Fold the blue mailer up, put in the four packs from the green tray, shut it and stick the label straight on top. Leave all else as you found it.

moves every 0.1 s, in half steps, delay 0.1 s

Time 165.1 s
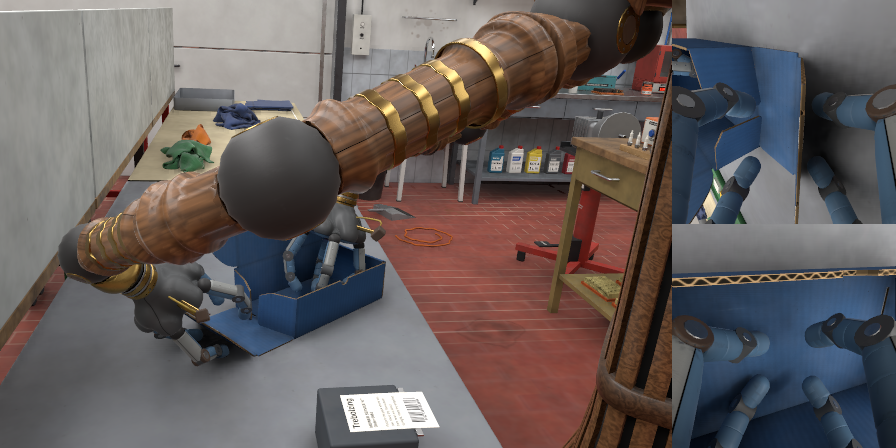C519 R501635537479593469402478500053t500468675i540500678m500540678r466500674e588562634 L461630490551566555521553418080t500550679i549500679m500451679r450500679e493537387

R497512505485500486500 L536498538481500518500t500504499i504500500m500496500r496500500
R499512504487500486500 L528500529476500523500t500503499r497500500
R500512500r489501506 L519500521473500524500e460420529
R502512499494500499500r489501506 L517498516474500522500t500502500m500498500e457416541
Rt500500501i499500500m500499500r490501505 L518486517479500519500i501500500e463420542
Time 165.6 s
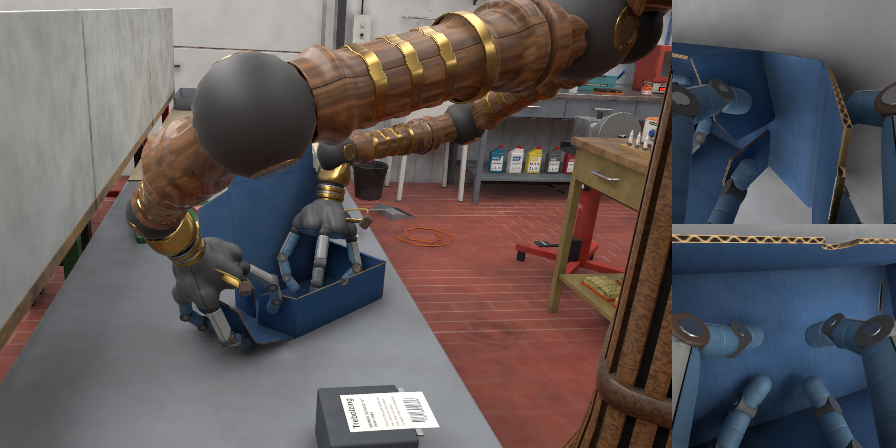C519 R500635539490591461401490502061t500460678i540500678m500540678r469499673e587562633 L469631499538583542513540409090t500556678i554500679m500446679r445500679e486521390

L519472521484498517500t500499500e470424540
L524460520t500497500i496500499m500504499r505500499e480444530
Rt500499500 L531454518500500500500t500492498i489499497m500511497r512500497
Ri501500500m500501500r489500506 L540462497510506494500t500487497i482499495m500518495r519500495
L545474474516512494500t500489497m500516496r518499495
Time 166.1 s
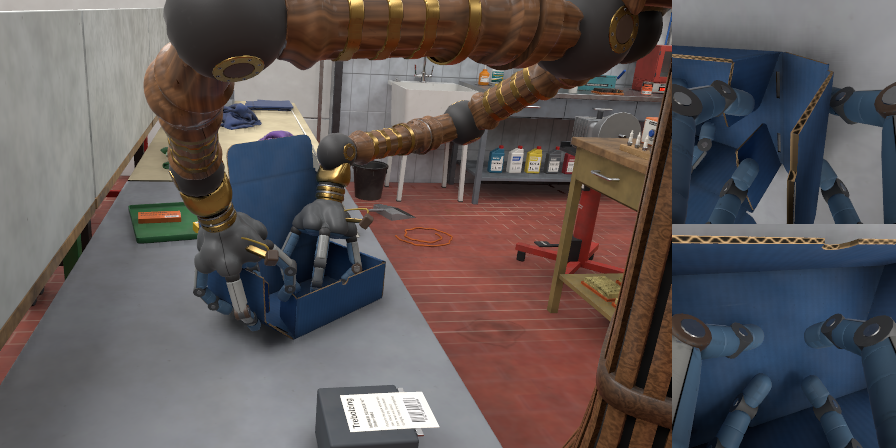C519 R500635539490591460401490502059t500460679i539500678m500539678r469499673e587562633 L473625503528591531509530405089t500556679i551501678m500448678r446500679e480503397

L545486460522520495500t500504502i511500503m500491503r494499502e546536429
L540494456524524496500t500508503r486499503
L530500460525526500500r484499504
L518502478516518502500r491499501
hold
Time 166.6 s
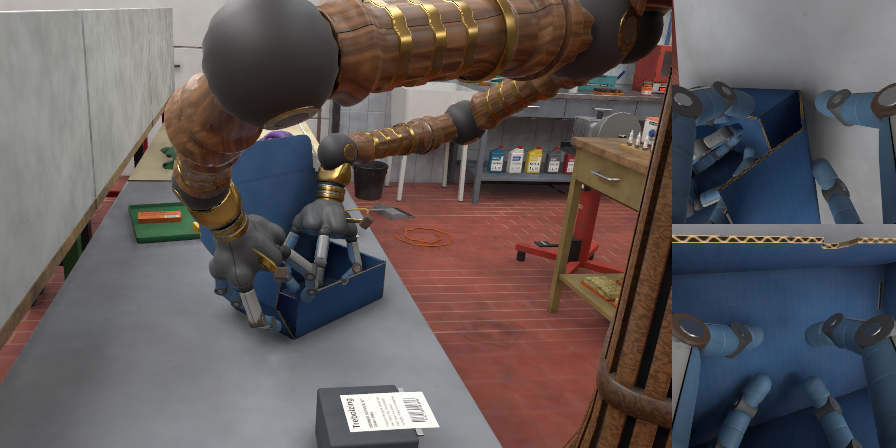C519 R500635539490591461401489502061t500460678i540500678m500540678r469499673e587562633 L484620494537583541495546411083t500553679i550500678m500450678r446501679e493513379

Rr488501505 Lr500498500
R501500502500500500500 L501498502500500500500r502498500
Lr503498499
Lr505498499
Rr491501504 Lr506498499
